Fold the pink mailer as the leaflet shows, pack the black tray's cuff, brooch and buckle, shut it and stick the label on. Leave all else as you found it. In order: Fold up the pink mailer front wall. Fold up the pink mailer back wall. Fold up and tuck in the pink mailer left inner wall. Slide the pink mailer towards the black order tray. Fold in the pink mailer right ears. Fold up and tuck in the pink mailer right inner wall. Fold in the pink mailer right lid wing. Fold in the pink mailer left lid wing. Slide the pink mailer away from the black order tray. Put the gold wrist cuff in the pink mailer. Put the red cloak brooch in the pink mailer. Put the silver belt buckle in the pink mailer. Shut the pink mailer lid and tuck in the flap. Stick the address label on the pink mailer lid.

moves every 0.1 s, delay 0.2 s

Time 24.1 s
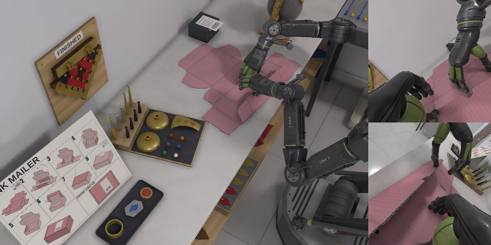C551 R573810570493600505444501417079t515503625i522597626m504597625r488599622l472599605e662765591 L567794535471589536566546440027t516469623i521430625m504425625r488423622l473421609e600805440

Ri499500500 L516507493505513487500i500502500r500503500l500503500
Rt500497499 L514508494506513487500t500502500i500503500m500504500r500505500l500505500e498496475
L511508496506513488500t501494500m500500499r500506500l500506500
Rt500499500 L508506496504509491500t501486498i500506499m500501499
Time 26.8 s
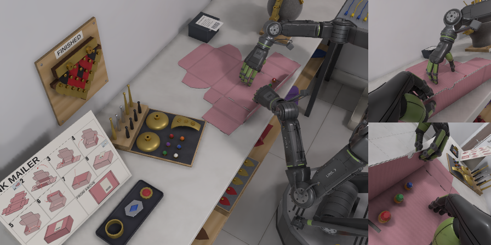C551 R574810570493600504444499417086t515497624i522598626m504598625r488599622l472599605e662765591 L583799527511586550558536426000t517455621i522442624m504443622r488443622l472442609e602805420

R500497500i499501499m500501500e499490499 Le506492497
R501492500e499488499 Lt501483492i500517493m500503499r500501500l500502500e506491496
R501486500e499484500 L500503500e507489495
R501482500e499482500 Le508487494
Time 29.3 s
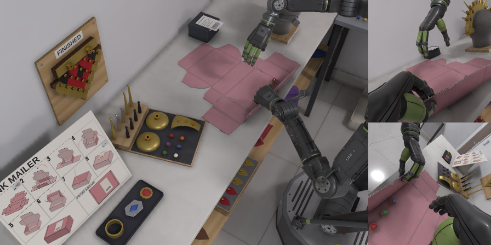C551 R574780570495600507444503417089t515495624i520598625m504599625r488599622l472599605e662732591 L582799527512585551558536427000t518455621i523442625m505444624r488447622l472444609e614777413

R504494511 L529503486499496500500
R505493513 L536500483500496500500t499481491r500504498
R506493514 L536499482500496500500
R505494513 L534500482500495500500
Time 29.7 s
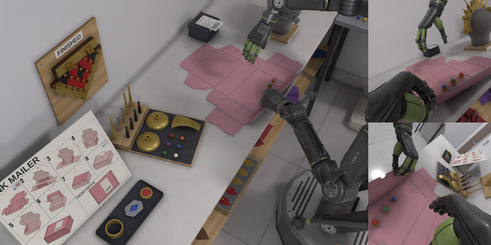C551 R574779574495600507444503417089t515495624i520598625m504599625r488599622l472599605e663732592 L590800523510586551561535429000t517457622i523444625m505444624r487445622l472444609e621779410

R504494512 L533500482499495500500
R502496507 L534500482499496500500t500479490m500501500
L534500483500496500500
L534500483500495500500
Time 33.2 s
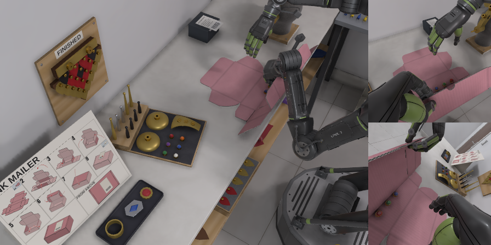C551 R576777579495600507444503417089t515495624i520598625m504599625r488599622l472599605e664730593 L589767528552583519571470437000t517455621i521442625m505444624r487447621l472444609e600771450

L473502515494500490500e477470513
L481502510496500493500e485478510
L491501504498499497500
L498500500
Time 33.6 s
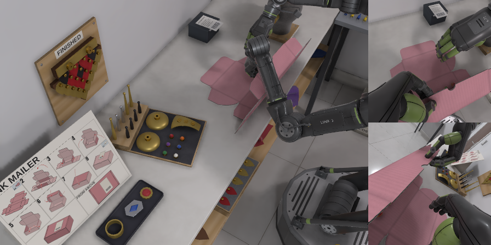C551 R576777579495600507444503417089t515495624i520598625m504599625r488599622l472599605e665730593 L576766536568573509563449442000t518455621i521442625m505444624r487448620l472444609e585756456

hold
hold
L515497489504500507500t500483491i499520491
L530495479509500514500
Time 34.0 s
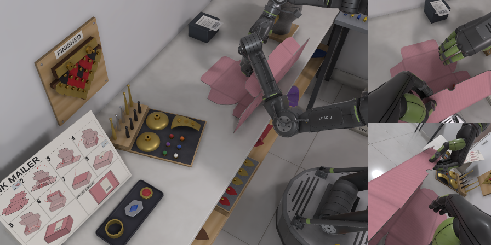C551 R576777579495600507444503417089t515495624i520598625m504599625r488599622l472599605e665730594 L574767538570571508562446443000t518455621i521442625m505444624r487448620l472444609e584753457

L541497473512500517500
L545501471512500519500t496481491i491520490r501501500
L548508470513500520500r501503499l502501500
L548515470513500521500
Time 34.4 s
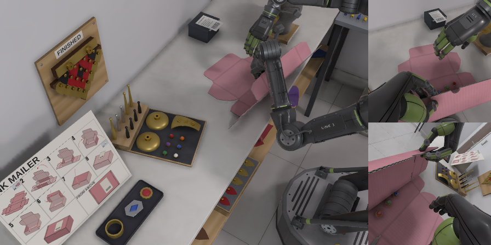C551 R576777579495600507444503417089t515495624i520598625m504599625r488599622l472599605e665730594 L584766531557581516570463439000t521457621i530445625m505445624r487446621l472444609e588762446

L545523471513500521500i496518491
L543529473513501521500t502480490i497517492
L538534476513501520500
L533537478512500519500i500516493l499501500
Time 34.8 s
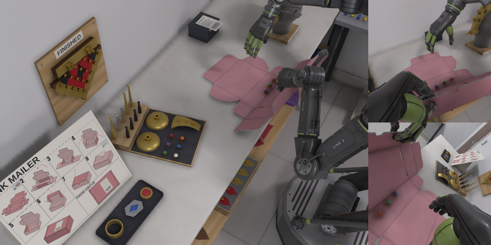C551 R576777579495600507444503417089t515495624i520598625m504599625r488599622l472599605e664730593 L603773519530589534576499435000t516457622i522444625m505444624r487446622l473445609e602773423

L527538482509500515500i503514494
L521537486506501511500
L514532491504501507500t504480490i500516493
L508525495502500505500
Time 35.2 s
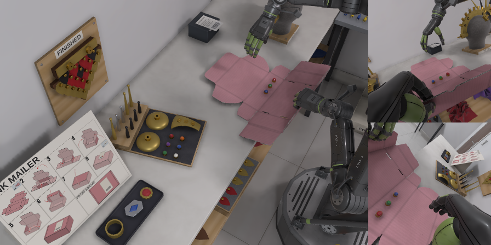C551 R576777579495600507444503417089t515495624i520598625m504599625r488599622l472599605e664730593 L617788510506587549572530438000t515457621i520444625m505444624r488446622l473446609e627774397

L500516500500500501500
L492509504499500498500e487502506
L484504507499499497500
L479501507
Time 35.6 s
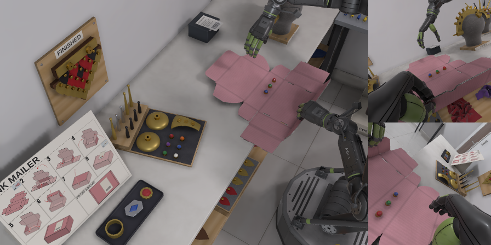C551 R576777579495600507444503417089t515495624i520598625m504599625r488599622l472599605e664730593 L620799508500585553569538438000t516457622i520444625m505444624r488446622l473446609e636772391

L475500504499500500500
L475500500
L483500498
hold
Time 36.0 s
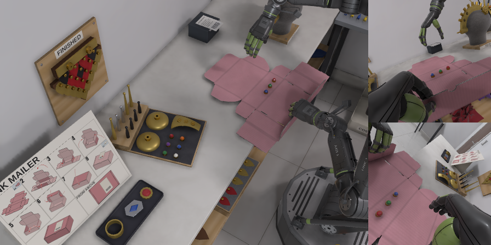C551 R576777579495600507444503417089t515495624i520598625m504599625r488599622l472599605e664730593 L612800511503585552570536438000t517456621i520444625m505444624r488447621l473446609e628773394

hold
hold
R505516490500503500500
R509532481499506501500
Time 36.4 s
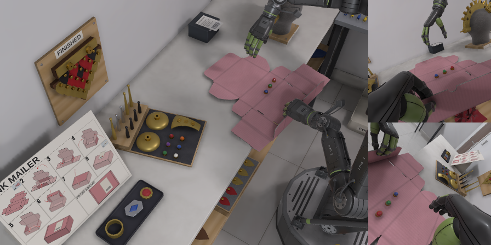C551 R576777579495600507444503417089t515495624i520598625m504599625r488599622l472599605e664730593 L608800511503586552570535438000t517456621i520444625m505444624r488446622l472444610e624771394

R511539478499508501500i501500500
R511538478500508501500
R511539478500508501500e514517498
R510537479499507501500 Li500517492m499501500r500502499l501501499
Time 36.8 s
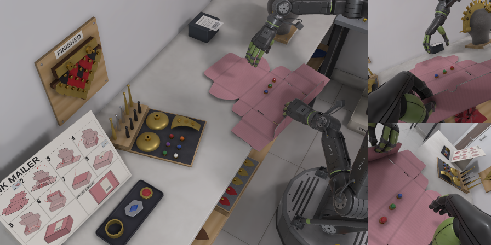C551 R579788573495600507437502422089t515495624i521598625m504599625r488599622l472599605e669737593 L608800511503586552570535438000t517456621i520444625m505444624r488446622l472444610e624771394

R506529487499504501500 L499499499
R502521495 L500498499
R500516499 L500496499
R499514499 L500496499
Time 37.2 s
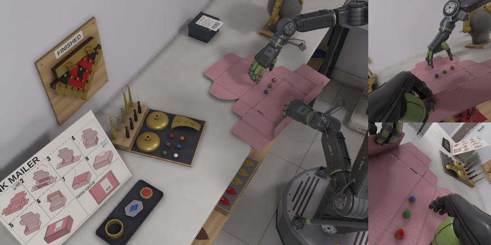C551 R583804565494600506430501428089t515495624i521598625m504599625r488599622l472599605e674744592 L608800511503586551570535438000t517456621i520444625m504444624r487446622l473444609e624771394

R492508499500498500500 L500497500
R485502499500495500500 L499500501
R481499498501494500500 L498502501
R480499498501493500500 L498502501
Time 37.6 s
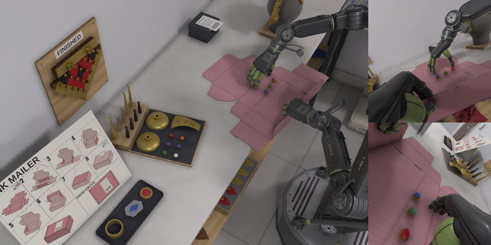C551 R580810565494600506432500427089t515495624i521598625m504599625r488599622l472599605e669747588 L608798511502586552570536438000t517455621i520443625m504444625r487446622l473444609e623771394

R480500498500493500500 L498502501
R481500498500494500500 L498502501
R481499498501494500500 L498502501t502481491i500519492l499500500
R482500498501494500500 L498502501
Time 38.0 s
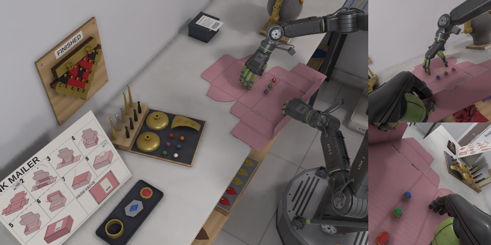C551 R573810564493600505439500421088t515495624i521598625m504598625r488599622l472599605e661746583 L607798511502585552570536438000t517455621i520443625m504444624r487446621l473444609e623771394

R489500498
R497500499500499500500 L500502500
hold
hold
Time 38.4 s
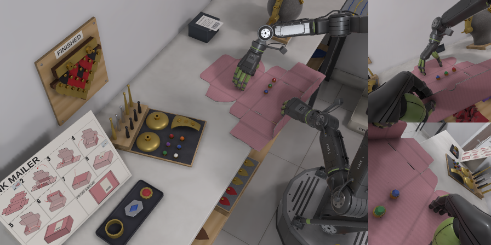C551 R565810563493600505445500416088t515495624i521598625m504598625r488599622l472599605e652744575 L606798512502585552570536438000t517454621i520443625m504443625r487446621l472444609e623771395

R496500501 L499502504500496500500
R491500501m500502500 L497502507500493500500
R488500501 L497501508499492500500
R488500502 L497501508499492500500
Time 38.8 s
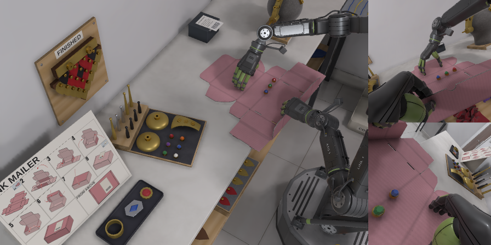C551 R565810563493600505445500416088t515495624i521598625m504598625r488599622l472599605e650744574 L606799512501585552571536440000t517454621i520443625m504443625r487446621l472444609e624772396

R488500502 L497501509500492500500t500482491i500520491l501502500
R491498502 L497501508500492500500
R498492498m500498500 L499501505
R506485496m500498500
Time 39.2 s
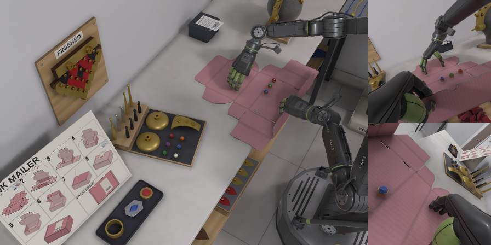C551 R559810564493600504445500416090t515495624i521599625m504600625r488599622l472599605e642740566 L604798516496586552578535448000t517455621i520443625m504443625r487446622l471442610e630777402

R511483495
R512482493
R518479488e524499528
R526477483
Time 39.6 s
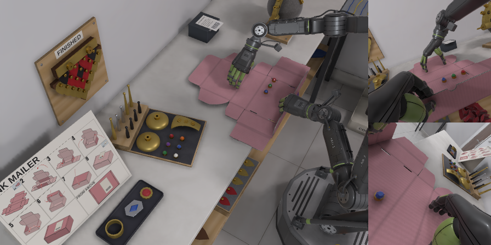C551 R560805562493600505445501416089t515495624i521599625m504599625r488599622l472599605e646741572 L603798517494586551580535451000t517455621i522443625m504443625r487446622l472444610e632779404

R533481480
R536488477
R537495478 L503501498500501500500
R538501481 L505502494500504500500
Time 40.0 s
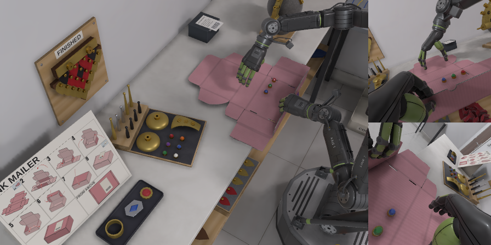C551 R570797556493600506445501417089t515495624i521599625m504599625r488599622l472599605e658741584 L603798517493586551580536451000t517455621i522443625m504443625r487446622l472444610e632779404

R539508489500501499500 L506502491499505500500e490492487
R539512496501501498500e529502513 L506502490499505500500
R526509499e520500509 L506502491500506500500i498519491m501500500
R510503500 L506502490500506500500
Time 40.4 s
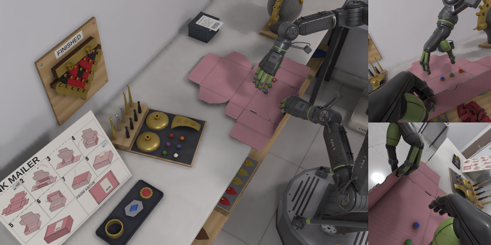C551 R587798549493600506444501417089t515495624i521599625m504599625r488599622l472599605e672743592 L605799515496586551577535448000t517455621i522443625m504443625r487445622l473445609e630777401

L505501493
hold
L501500499
R501499500
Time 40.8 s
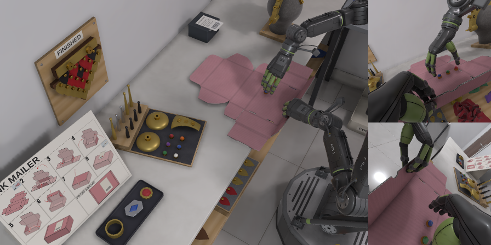C551 R594800549494600507444502417089t515495624i521599625m504599625r488599622l472599605e677743594 L607799512499586552573536442000t518457622i524445625m505443625r487445622l473445609e627774396

hold
Lt500478489
hold
R501500500
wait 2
R500499500
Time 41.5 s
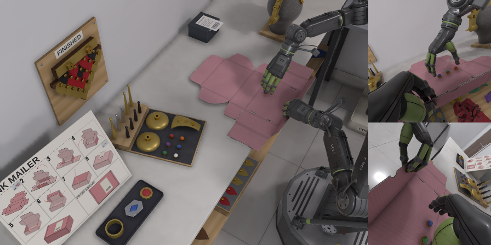C551 R593800549494600507444502417089t515495624i521599625m504599625r488599622l472599605e677743594 L607800511499586552573536442000t518457622i524445625m505443625r487445622l473445609e627774396

hold
Lt500486494i496512495r501503499
Lt500498499i499502499r500501500
Lt500502500i501498500m500498500r500498500l500498500
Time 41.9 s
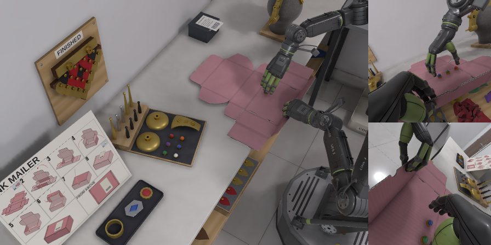C551 R593801549494600507444502417089t515495624i521599625m504599625r488599622l472599605e677744594 L607800511499586552573536442000t518457622i524445625m505443625r487445622l473445609e627774396

Lt500503500i502496500m500496500r500496500l500496500
Lt499509500i501492500m500491500r499487501l500489500
Lt498512501i500491500m500493500r500490500l500491500
Lt498510502i498494501l500492500
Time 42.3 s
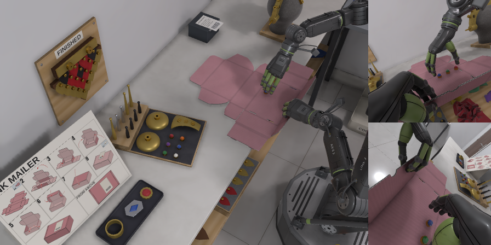C551 R593801549494600507444502417089t515495624i521599625m504599625r488599622l472599605e677744594 L607800511499586551573535442004t518460622i525442625m505440625r487442622l473442609e627774396

Li497497501r501499499l500496500
L502494498t499507501i497496500m499496500r500496499l500493500
L502482493i498496500
L499473489501499498500t499509500i499492500m499492500r500492500l500491500
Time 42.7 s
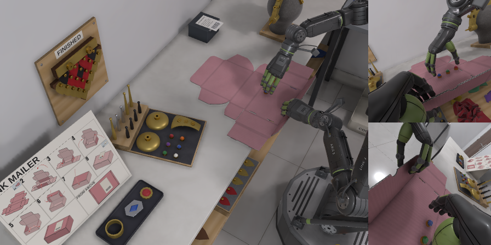C551 R593801549494600507444502417089t515495624i521599625m504599625r488599622l472599605e677744594 L607800511499586552573535442022t516471624i523434626m505434625r488433622l473433609e627774396

L493473488503496492500t500510500i500491500m500491500r500491500l500491500
R505499497 L484477489505493485500
R514499490 L473481490505489478500i500496500r500496500e474485494
R522500485500501500500t500506500i500494500m500494500r500496500l500496502 L468483491503485474500
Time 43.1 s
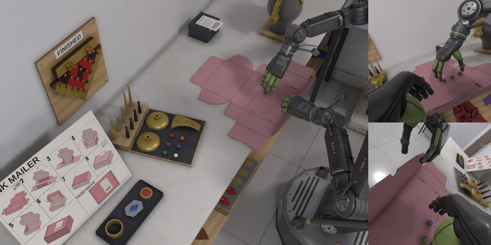C551 R593800549494600507444502417089t515495624i521599625m504599625r488599622l472599605e677744594 L605789507504584554578531446041t515481624i521425625m504425625r487424621l473422610e625771392

R524502484 L468484492500481475500
R523504486499502500500t500504501i500497501m500499501r500495500 L469484492499478476500
R521506487498503501500t500501500i500499500m500499500 L469484492500479476500
R520508487497503501500m500499500 L468484493502481475500t500508500i500492500m500492500r500492500l500495500
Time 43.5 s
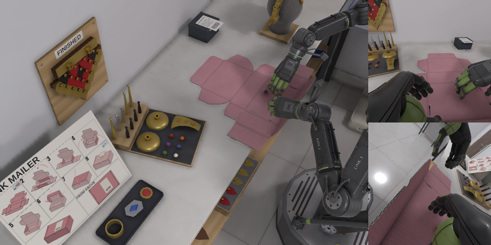C551 R602801543494600507443502418078t515500624i521593625m504594625r488596622l472596607e682744595 L592783503520578560595499468046t515484624i521423625m504423625r487422621l473420609e615767392

R519510488497503501500 L467485494503481475500
R516508490498502500500 L466485497503481475500
R509504494499501500500 L463485501503482475500l500497500e478498523
L461485505503482475500l500497500
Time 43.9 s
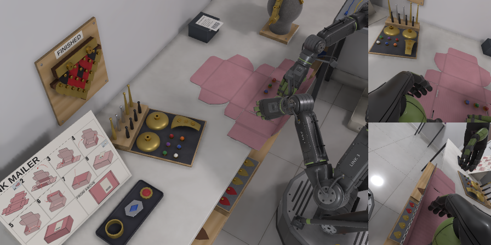C551 R610805538493600503439498421078t515500624i521593625m504593625r488594622l472595607e690747595 L577776501529566569593463496060t515491624i521416626m504416625r487415622l473415609e608767398

L460485507503482475500
L460484507503482475500
L461484506503481475500
L462485506503481475500
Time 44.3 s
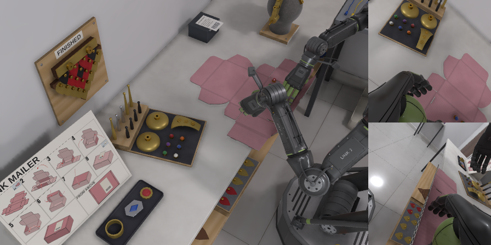C551 R611806537493600503439498421078t515500624i521593625m504593625r488593622l472595607e691748595 L559769503531551580570431517062t515492624i521415625m504415625r487414621l473412609e598766410

L461484507503482475500
L461484507503482476500
R501499500 L462485507503482476500
L469487506502484479500
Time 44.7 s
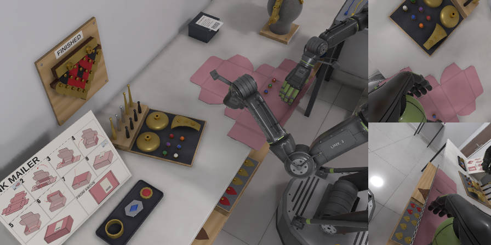C551 R611806537493600503439498421078t515500624i521593625m504593625r488593622l472595607e691748595 L541762507524536590532409527062t515492624i521415625m504415625r487414621l473412609e588761424

L484492503501491489500
hold
hold
hold
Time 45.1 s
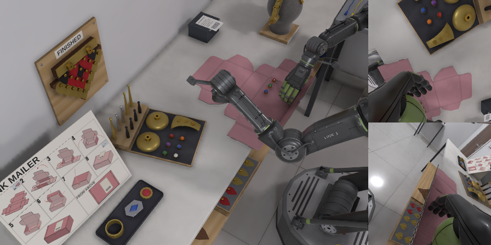C551 R611806537493600503439498421078t515500624i521593625m504593625r488593622l472595607e691748595 L530758509516529595504404528062t515492624i521415625m504415625r487414621l473412609e581754434

Li500499500
Lt500503501i500495501m500497501r500504500
Lt500510501i501488501m501491501r500519493l501513501
Lt500516500i502486500m502484501r502540473l505539490
Lt500516498i502488499m502483500r502539454l506547469
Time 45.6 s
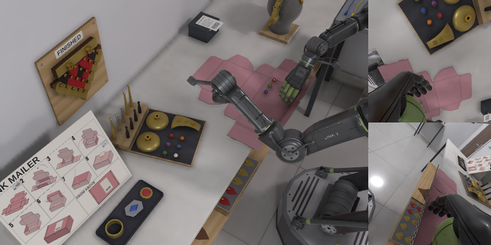C551 R612806537493600503439498421078t515500624i521593625m504593625r488593622l472595607e691748595 L530758509515529595505404528064t515493624i521413626m504414625r487415621l473412609e581755434

Lt500511498i502491498m502487499r504525453l505534452
Lr502507471l503511461
Lr500502492l501501482
Lr500500498l500498495
